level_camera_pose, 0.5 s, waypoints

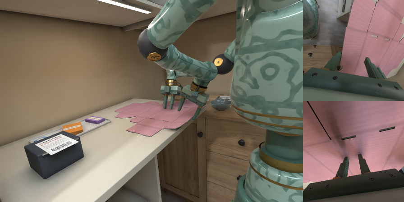R 69 267 873, -24 91 -33, 81 0 -58, 29. L 143 256 712, -35 90 26, -72 -43 54, 70. Base. Camera 1145, -2 25 97, 100 10 0
R517567468476591467581500442029 L536564428465590526428457554070 B500500500

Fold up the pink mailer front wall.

R518570468477591467581499442030 L529552433458585532432447551070
